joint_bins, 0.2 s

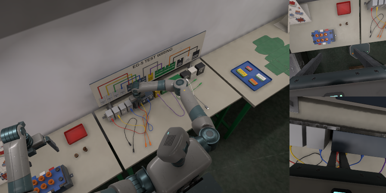R joints 83 22 -99 73 86 -76 53, 709 -129 55, 1 0 -100, -1 -100 0, 10. L joints 0 125 17 91 126 -104 11, 428 551 542, 0 0 -100, 0 -100 0, 128. Torso joints 787. Base. Camera -138 263 1513, 50 -28 -82, -53 -85 -4

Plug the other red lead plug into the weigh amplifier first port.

128 128 128 128 128 128 128 43 128 128 128 128 128 128 128 255 128 128 128 128
